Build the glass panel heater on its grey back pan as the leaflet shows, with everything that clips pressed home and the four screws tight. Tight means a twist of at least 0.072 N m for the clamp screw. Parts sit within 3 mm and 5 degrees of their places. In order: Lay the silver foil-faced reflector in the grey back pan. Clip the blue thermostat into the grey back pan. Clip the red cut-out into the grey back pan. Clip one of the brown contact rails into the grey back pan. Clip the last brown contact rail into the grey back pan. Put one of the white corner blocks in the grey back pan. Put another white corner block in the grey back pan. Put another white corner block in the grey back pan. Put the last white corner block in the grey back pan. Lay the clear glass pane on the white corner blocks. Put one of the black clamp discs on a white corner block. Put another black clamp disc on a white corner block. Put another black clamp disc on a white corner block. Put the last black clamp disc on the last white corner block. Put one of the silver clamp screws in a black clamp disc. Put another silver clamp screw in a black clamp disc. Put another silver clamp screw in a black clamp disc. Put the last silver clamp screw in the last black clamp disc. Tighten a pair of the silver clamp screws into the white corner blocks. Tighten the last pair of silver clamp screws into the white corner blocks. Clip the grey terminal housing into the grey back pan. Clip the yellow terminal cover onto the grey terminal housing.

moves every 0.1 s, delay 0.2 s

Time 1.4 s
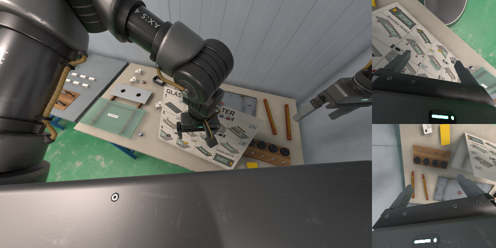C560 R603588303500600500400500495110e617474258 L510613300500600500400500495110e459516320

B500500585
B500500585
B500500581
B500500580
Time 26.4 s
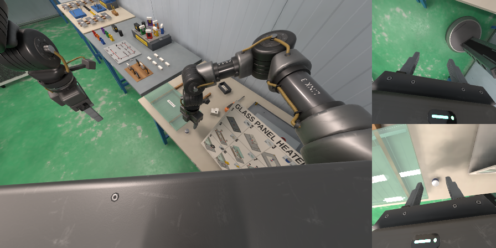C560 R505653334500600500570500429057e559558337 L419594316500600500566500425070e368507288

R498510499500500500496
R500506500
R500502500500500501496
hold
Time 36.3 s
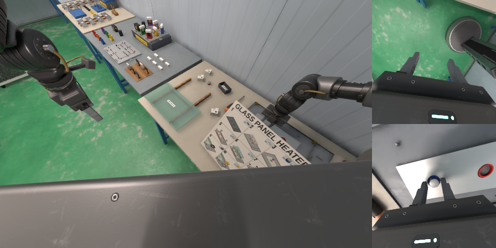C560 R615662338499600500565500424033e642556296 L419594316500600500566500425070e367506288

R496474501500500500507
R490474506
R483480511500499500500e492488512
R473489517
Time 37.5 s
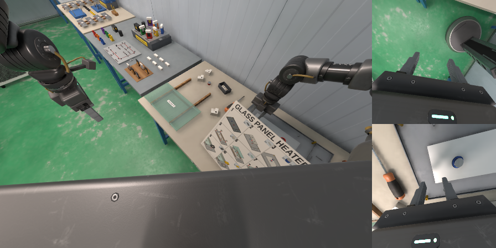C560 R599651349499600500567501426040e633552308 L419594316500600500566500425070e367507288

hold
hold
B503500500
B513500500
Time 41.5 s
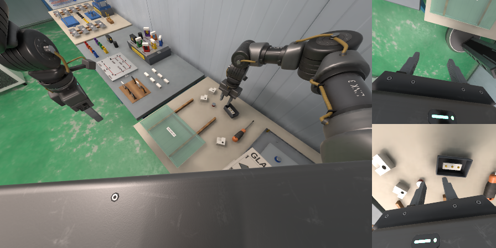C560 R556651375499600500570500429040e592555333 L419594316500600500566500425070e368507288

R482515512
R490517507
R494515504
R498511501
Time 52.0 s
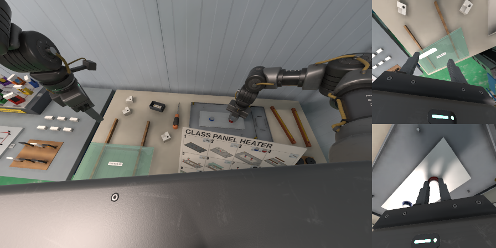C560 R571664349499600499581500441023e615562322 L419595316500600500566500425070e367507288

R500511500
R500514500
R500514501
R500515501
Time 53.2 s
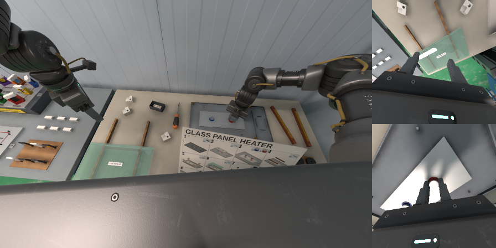C560 R570664348499600499581500441023e615563321 L419595316500600500566500425070e367507288

hold
hold
hold
hold
R500498500
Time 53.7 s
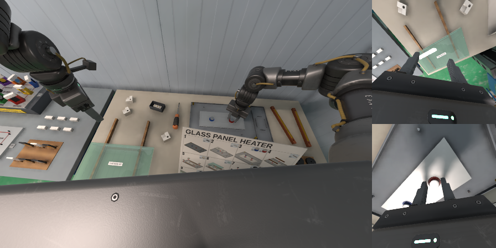C560 R570663349499600499581500441034e615562322 L419595316500600500566500425070e367507288

R500494500
R500487500
R502481499
R508477499500499500500
R516476499500498500500
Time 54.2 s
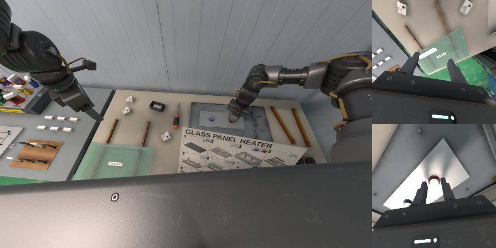C560 R571659349499600499581500441034e616560321 L419595316500600500566500425070e367507288

R527481498500496500500e520482487
R538486497500494500500
R548492495500493500500
R555495495500492500500
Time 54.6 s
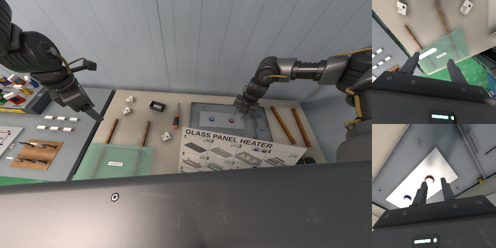C560 R580652348500600499584500445034e623554316 L419596316500600500566500425070e367508288

R558497495500491500500
R559497495500491500500
R559496495500491500500
R559496495500491499500
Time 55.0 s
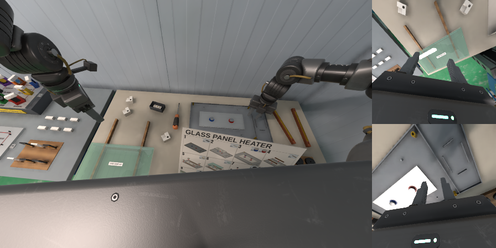C560 R601651346499600499589500455034e635552305 L419596316500600500566500425070e367508288

R559496495500491499500
R559496495500491499500
R559496495500492500500
R559496495501492500500
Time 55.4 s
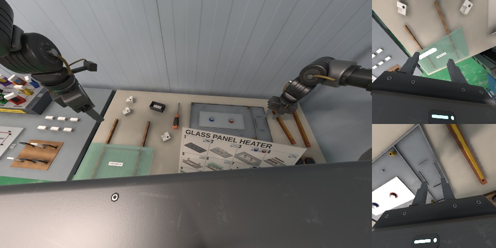C560 R623649344500600499594500466034e643551294 L419596316500600500566500425070e367508288

R559497495501491500500e510496484 Le500500499
R559497495500491499500
R556496496500491499500
R553496496500492499500
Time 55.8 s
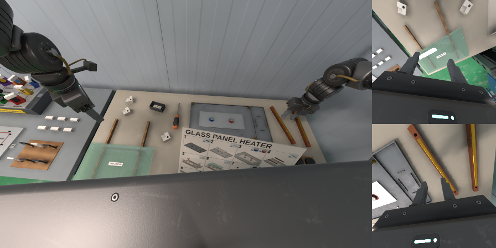C560 R646647341500600500597500477034e647550288 L419595316500600500566500425070e367507288

R548497496500493500500
R541497497500494500500
R530498498500495500500
R522498498500496499500
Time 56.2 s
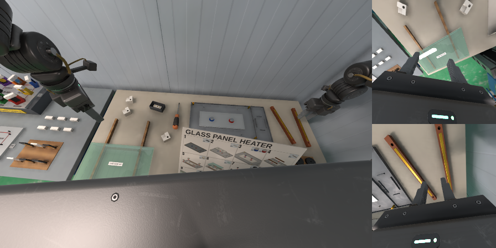C560 R665646340499600499599500486034e647550287 L419595316500600500566500425070e367507288

R513499499
R508499499
hold
R501500500
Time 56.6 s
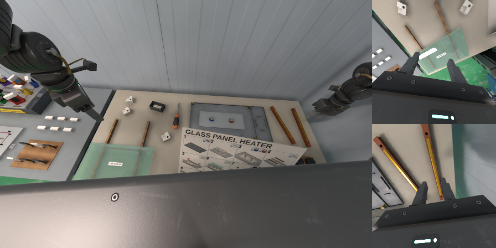C560 R671646339500600499599500490034e647551289 L419595316500600500566500425070e367507288

hold
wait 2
R501504498e502507496 Le500503497
R502510497501499500500e503511495
R502520497e501516498
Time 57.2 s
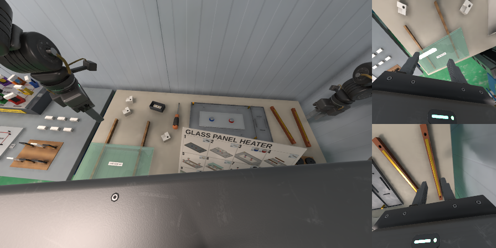C560 R671646339500600499599500490034e647551288 L419595316500600500566500425070e367507288

R501527499
R500533499
R499533500
R499527500
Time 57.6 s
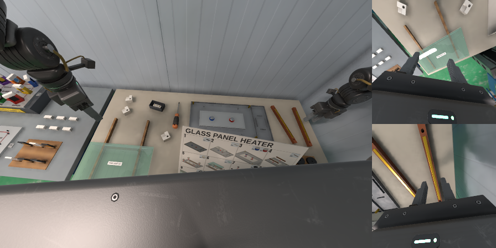C560 R672654338500600500600500491034e646556289 L419593316500600500566500425070e367506287

R500520500
R501513500
R500510500
hold
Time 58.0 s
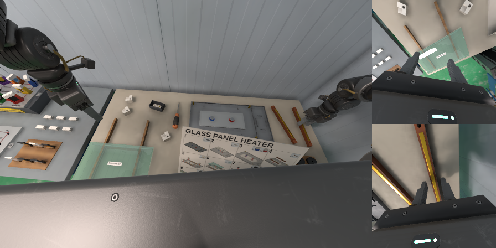C560 R672663338500600500600500490034e644561291 L419593316500600500566500425070e367506287

hold
hold
R500500499500500500466
R500500499
hold
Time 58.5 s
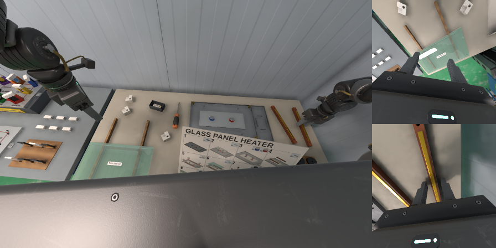C560 R672664338500600500600500490034e644562292 L419593316500600500566500425070e367506287

hold
hold
hold
hold
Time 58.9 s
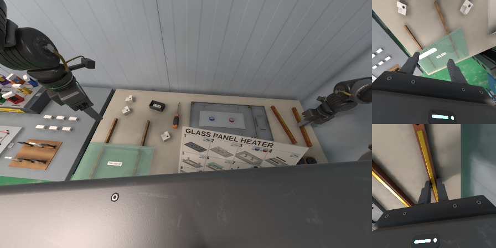C560 R672664338500600500600500490015e644562292 L419593316500600500566500425070e367506287

hold
R500497500
R500494500
R499486500
R497479500500501500500
R492472502500503500500
R486471504500506500500
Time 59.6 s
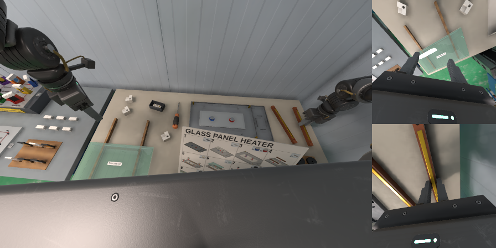C560 R672661338500600500600500490015e645559290 L419593316500600500566500425070e367506287

R474475507500510500500
R463482510500514501500
R453491513499518501500
R447496516499521500500
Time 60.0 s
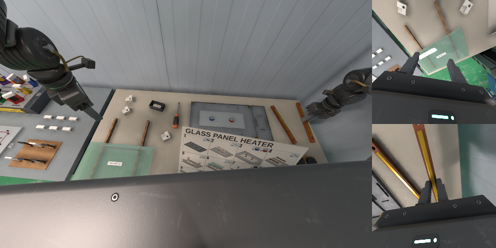C560 R665651340501600500598500481015e647554287 L419593316500600500566500425070e367506288

R443499516500522500500
R442499516500522500500
R442500516500522501500e487501519
R442500517500523500500e483501525
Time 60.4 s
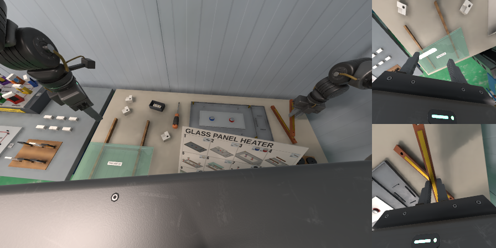C560 R645649346501600500589500455015e645555291 L419593316500600500566500425070e367506287

R441500517500523500500e481503525
R442499516500523500500e479503527
R441500516500523501500
R442499516500523501500
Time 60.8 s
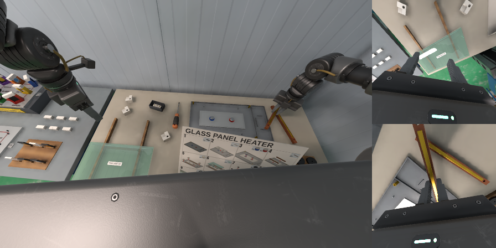C560 R623650353501600500572500431015e638556301 L419593316500600500566500425070e367506287

R442500516500523500500
R442499516500522500500
R441500517500523500500e463502532
R442500516500523500500e462498529
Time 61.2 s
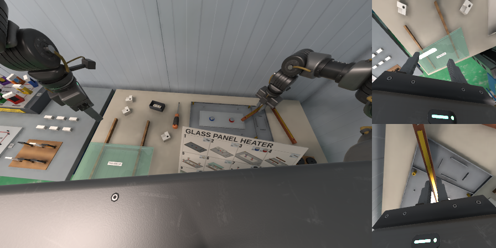C560 R601650359500600500548500412015e627558313 L419594316500600500566500425070e367506288

R443499516500522500500e459498529
R444498516500522500500e457498527
R447500515500521500500e456498525
R452501513500519500500e459497520
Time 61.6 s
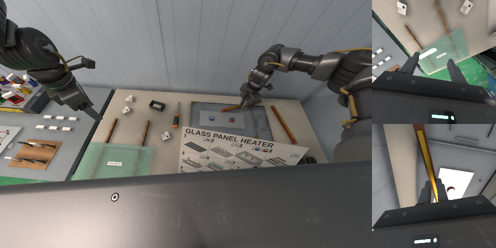C560 R579649366500600500520500402015e612558324 L419593316500600500566500425070e368506287

R461505511501515501500e466498516
R470508508501512501500e473500511
R481512505500508500500e480505506
R489512503500505500500
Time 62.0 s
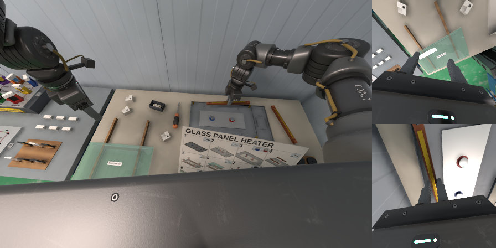C560 R562651371500600500497500400015e598557330 L419593316500600500566500425070e368506287

R496511502
R498507501
hold
hold
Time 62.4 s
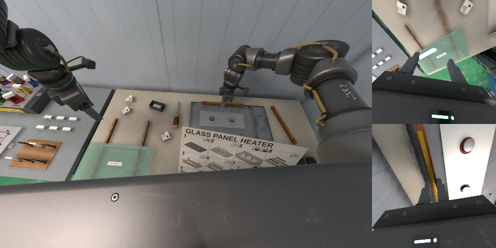C560 R558656372500600500491500400015e594560332 L419594316500600500566500425070e367506287

hold
hold
hold
R501504500
R501509500
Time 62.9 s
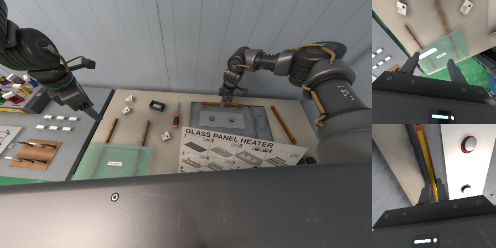C560 R558656372500600500491500400015e594560332 L419594316500600500566500425070e367506287

R501513499
R500511499
R500509500
R499506500
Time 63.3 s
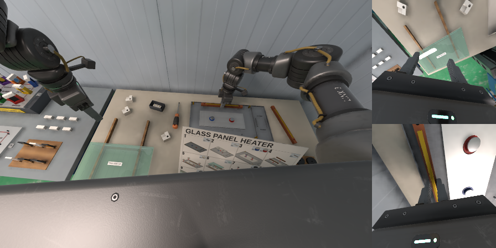C560 R558660372500600500491500400015e594563332 L419594316500600500566500425070e367506287

hold
hold
R499500500
hold
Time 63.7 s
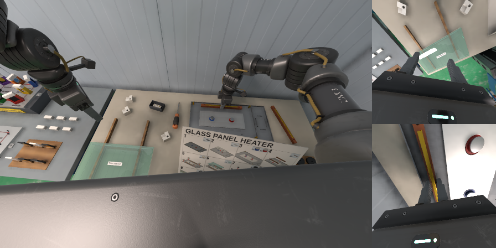C560 R558662372500600500491500400015e593564332 L419594316500600500566500425070e367506288

hold
R499503500
R500506500
R500510500
R500510500
R500513500
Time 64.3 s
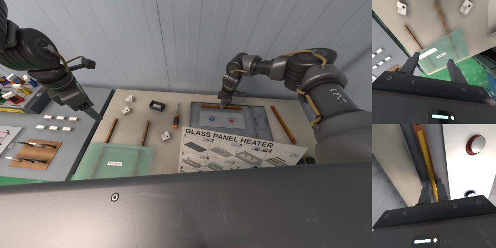C560 R558663373500600500491500400015e593565332 L419594316500600500566500425070e367506288

R500515500
R500516500
hold
R500511500
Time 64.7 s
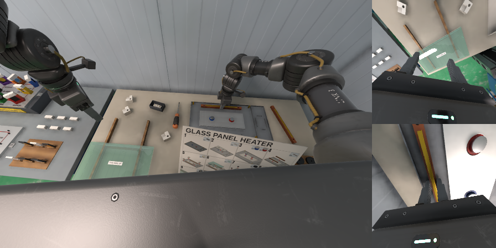C560 R558663374500600500491500400015e592566333 L419594316500600501566500425070e368507289

R500506500
R500502500
R500498500
hold
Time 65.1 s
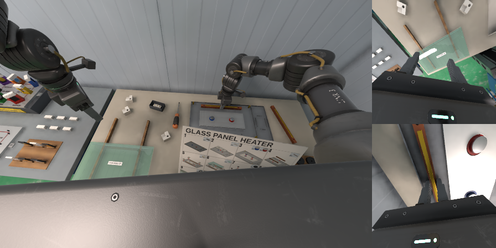C560 R558663373500600500491500400015e593565332 L419594316500600500566500425070e367506288

hold
R499497500
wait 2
R499498500499500500511
hold
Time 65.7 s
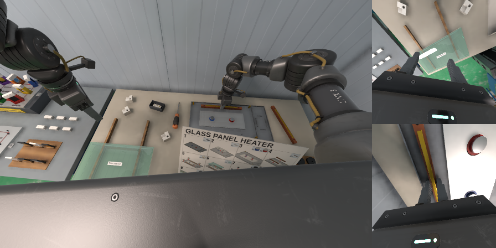C560 R558663372500600500491500400015e593565331 L419594316500600500566500425070e367506287

hold
R501500499500500500500
R501499499
R501495500
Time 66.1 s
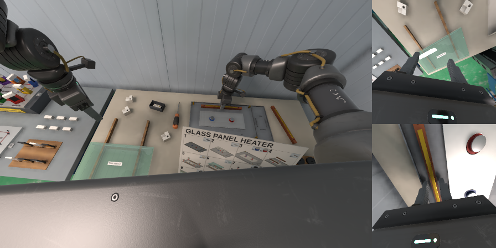C560 R558662373500600500491500400026e593565332 L419594316500600500566500425070e368506288

R500489500
R500481500
R500477499500500500506
R500476500
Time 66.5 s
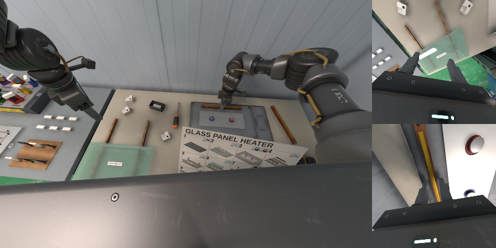C560 R558660373500600500491500400026e594563332 L419594316500600500566500425070e367506287

R500481500
R500487500
R500493500
hold
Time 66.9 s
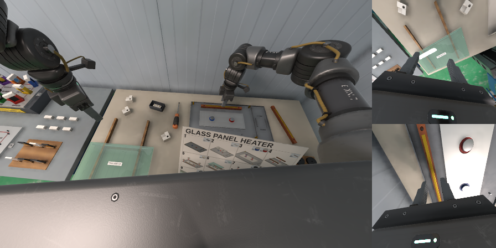C560 R558652373500600500491500400032e596558332 L419594316500600500566500425070e367506288

hold
hold
R500498499e499495501 L500497500
R500491499e499488501 L500491500e500491499
R500482500e500480500 L500482500e500483499
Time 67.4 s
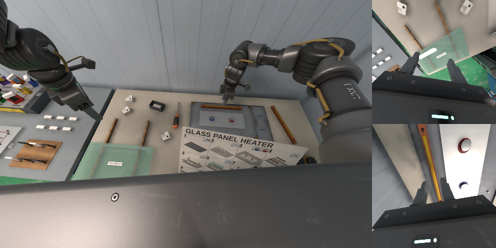C560 R558650373500600500491500400032e596557332 L419594316500600500566500425070e367506287

R500475500e500477500 L500476499e500477499
R500474500e500476500 L500474499e500475500
R500479499e499478500 L500479499e500478501
R500488500 L500487500e500486502
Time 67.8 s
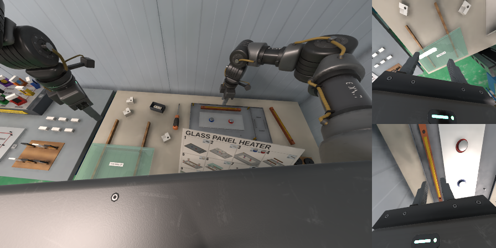C560 R558649372500600500491500400032e596555332 L419593316500600500566500425070e368504287

R500496500
hold
hold
hold
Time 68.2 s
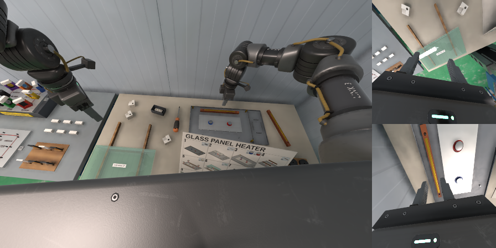C560 R558651372500600500491500400032e595557332 L419594316500600500566500425070e367507288

hold
R502500499500501500500
R505500498500503500500
R513501496500506500500
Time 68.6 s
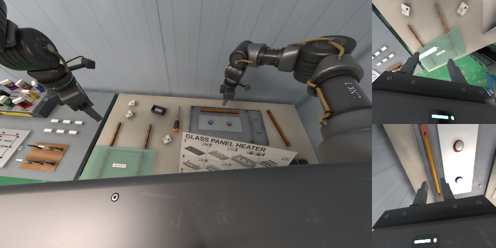C560 R558650372500600500491500400032e596557332 L419594316500600500566500425070e367506287

R521501493500509500500
R532501490500513500500
R540501487500517500500
R549502484500521500500
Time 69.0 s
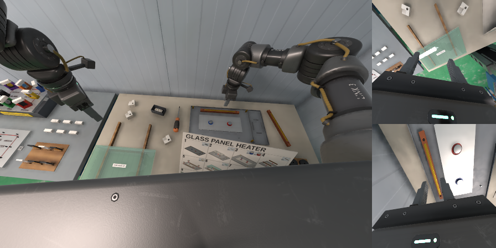C560 R564651370500600500482500402032e603557329 L419594316500600500566500425070e368506287

R553503483500523500500
R556503482500524500500
R555503482500524500500
R556502482500525500500
